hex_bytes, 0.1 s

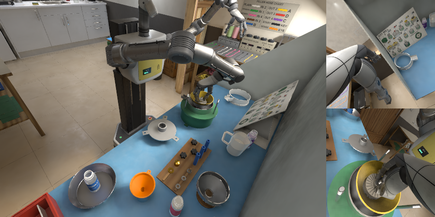R 264 535 738, -1 100 0, -100 -1 -4, 17, tips 15 31 134, 26 65 135, 6 65 135, -11 47 60. L 520 267 1180, 0 100 0, -73 0 68, 104, tips 9 10 133, 25 -112 135, 7 -113 135, -11 -113 131. Base. Camera 1464, 4 65 76, 100 -7 0

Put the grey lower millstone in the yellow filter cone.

800800800800800800F6F80D73F84D8198728337F3858833800800800800800800800800800000800800800800800800800800800800800800800800800
